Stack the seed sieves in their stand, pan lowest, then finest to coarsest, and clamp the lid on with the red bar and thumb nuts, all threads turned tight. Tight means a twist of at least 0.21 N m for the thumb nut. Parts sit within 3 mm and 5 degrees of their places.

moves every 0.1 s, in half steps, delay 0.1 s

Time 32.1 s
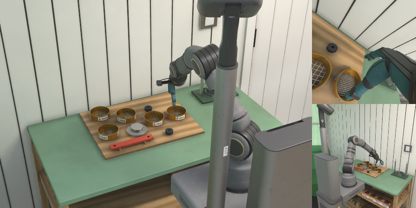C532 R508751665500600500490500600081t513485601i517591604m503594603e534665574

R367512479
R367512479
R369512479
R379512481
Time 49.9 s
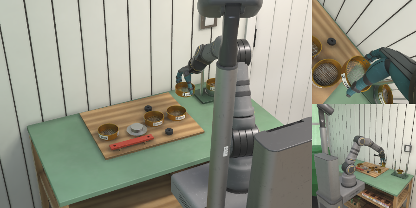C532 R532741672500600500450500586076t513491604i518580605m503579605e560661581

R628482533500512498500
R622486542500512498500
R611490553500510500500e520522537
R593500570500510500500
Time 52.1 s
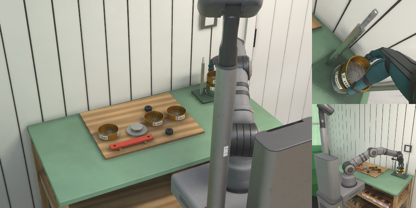C532 R562749710500600500460500592076t513491604i518580605m503580605e566689610

hold
R500502502
R500506502498500500500
R500512502
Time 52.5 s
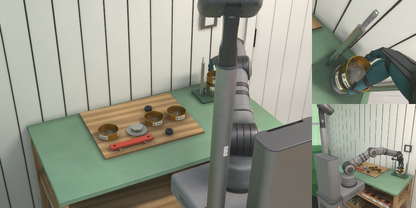C532 R562750710500600500460500592076t513491604i518580605m504579605e566689610

R500516500
R500516500
R502514500
hold
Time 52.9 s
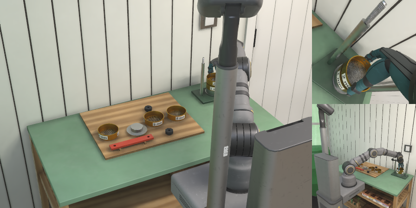C532 R562753710500600499460501592076t512491604i518580605m504579605e566691611

hold
R500500500t501524504m500491500
hold
hold
Rt501518504i499488501m501493500
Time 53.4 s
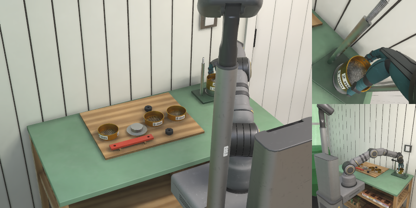C532 R562753710500600499460501592077t512490603i517580605m503579605e566691611

R500500500t500506502i500496500m501498500
R500498500t500500501i500501500m500501500
R500496500t500499500i500501500m500501500
R500484500t500499500i500501500m500502500
R501472494t500498499i500502500m500502500
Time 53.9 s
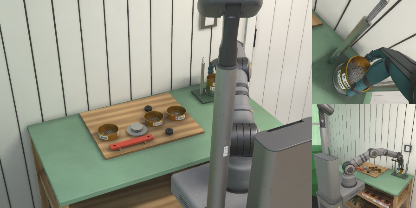C532 R562753710500600499460501592080t513489603i518582605m503581605e566691611

R507456479502500500500t500495497i500506500m500507500
R513446460t500492495i500512496m500513497
R517446432t500495497
R519454408t500499499i500504497m500506498
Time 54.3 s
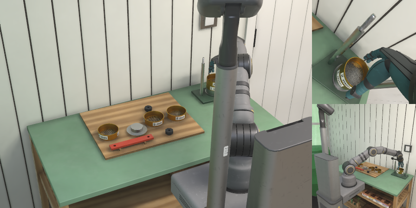C532 R563745706500600500460500592081t513483600i518591603m503591604e567681605

R510472392500496500500t502502501
R497490387500490500500
R471504393498482500500
R444512401498478502500
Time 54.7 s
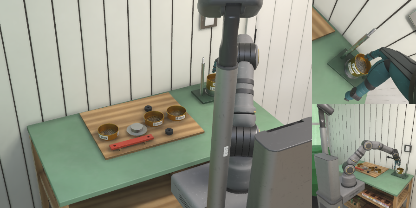C532 R564741687500600501457499590081t514484600i517591604m503594603e568666590

R418510416498474502500t498500500
R399506428498472500500
R386508444498470500500
R381516453498470500500
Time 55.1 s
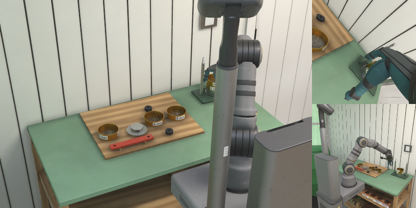C532 R550742673500600501444499583081t513484600i517591604m503594603e565661582

R380530459498472500500
R385542464498476500500
R396548469500482502500
R412546474500488502500
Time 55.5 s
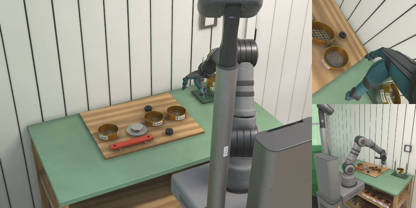C532 R529748666501600500431500572081t513484600i517591604m503594603e562662583

R433540481
R452532487
R473522492
hold
